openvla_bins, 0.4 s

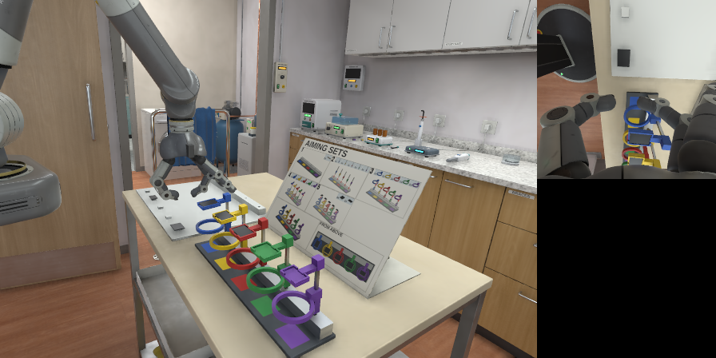R -223 47 861, -3 95 30, 84 -14 52, 32, tips 0 -29 158, 30 124 157, 0 27 160, -30 124 157. Base. Camera 431, 5 -96 -29

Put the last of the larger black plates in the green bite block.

106 162 164 126 127 131 53 128 128 128 128 128 128 128 128 128 128 128 128 128 128 128
